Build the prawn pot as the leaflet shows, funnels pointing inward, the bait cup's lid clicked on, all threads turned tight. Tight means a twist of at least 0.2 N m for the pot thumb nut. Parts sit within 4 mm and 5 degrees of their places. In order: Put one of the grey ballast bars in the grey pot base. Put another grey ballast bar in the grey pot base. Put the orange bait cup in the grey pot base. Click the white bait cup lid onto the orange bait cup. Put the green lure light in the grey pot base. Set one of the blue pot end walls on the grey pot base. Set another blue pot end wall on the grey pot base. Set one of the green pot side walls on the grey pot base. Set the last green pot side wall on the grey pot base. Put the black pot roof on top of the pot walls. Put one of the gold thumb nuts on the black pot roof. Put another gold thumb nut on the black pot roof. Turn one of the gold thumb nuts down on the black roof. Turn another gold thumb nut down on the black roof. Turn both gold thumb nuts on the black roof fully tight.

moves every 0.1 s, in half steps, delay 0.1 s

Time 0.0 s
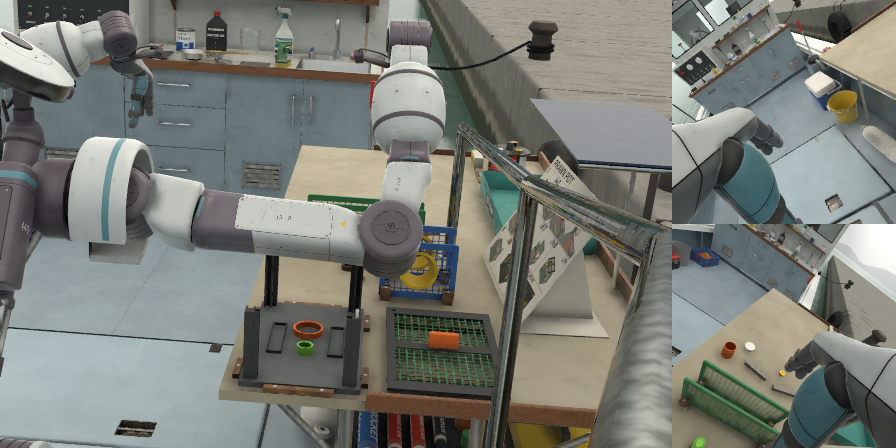C520 R537613733500600501504499600119t521486652i530630654m506630655e532636626 L382631814500600499496499400119t522514652i530370654m506370654e275612754

hold
R500496500 L500496500
R500488498e501494504 L500488498e510514502
R500476498e500486508 L500474498e515518505
R500466498e501476506 L500464500e516508502
R500458500e501464504 L500456500e516490500
R498446500e501456506 L500446500502500500500e516484500
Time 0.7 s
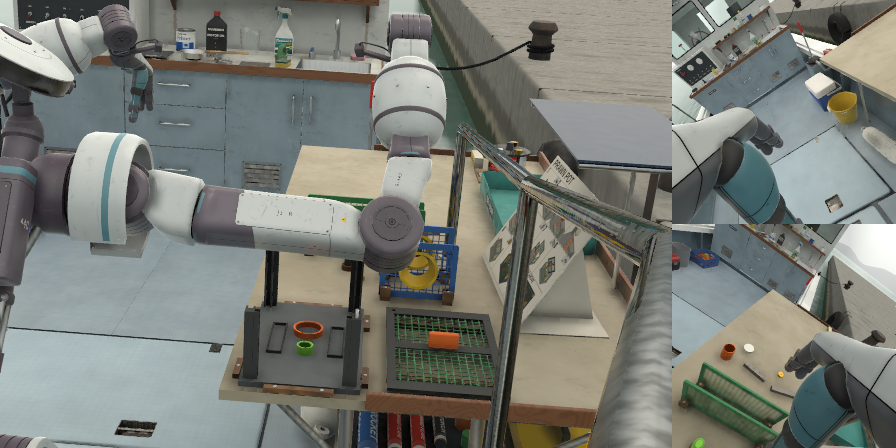C520 R537608732500600501504499600119t521486652i530630654m506630655e532634627 L382626814501600499495499400119t522514652i530370654m506370654e277614755

R498444500e500456508 L500446498e518484500
R500446498502500500500e501456504 L500448500e517478498
R500448498e500454500 L500448500e515470497
R500456498e500456498 L500452500e511470496
R500462500e500462500 L500460498e509474496
